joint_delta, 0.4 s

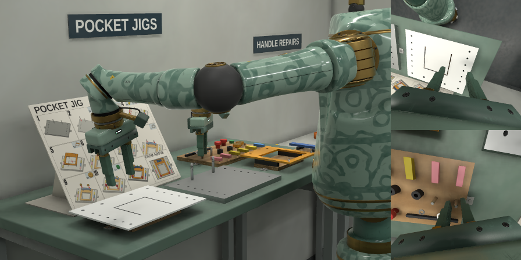R joints 78 42 -86 71 108 -94 57, 557 -314 37, 0 0 -100, -1 100 0, 22. L joints 86 52 -82 73 130 -107 35, 532 353 134, -8 -19 -98, 34 92 -21, 50. Torso joints 362. Base. Camera -39 1518 479, 31 -93 -19, -95 -32 -2

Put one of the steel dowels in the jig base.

R501498500497501499499478 B500500500
